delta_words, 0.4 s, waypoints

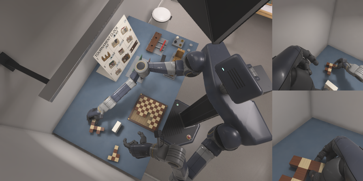R -278 1160 177, -11 82 -56, -98 0 19, 10, tips 15 28 124, 15 62 125, 6 45 63, -10 42 56, -22 42 51. L 3 807 57, -28 77 58, 90 0 43, 39, tips 15 -10 124, 16 -83 125, 6 -44 74, -10 -40 66, -22 -40 59. Base. Camera 1208, 2 94 34, 100 -2 0

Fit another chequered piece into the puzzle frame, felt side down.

R right 14 up 56 away 2 ccw 3 tipright 1 close 10t502519494i503481493m500500500r499500500l500500500 L right 0 open 1t500500500i500500500m500500500r500500500l501500500 B500500500
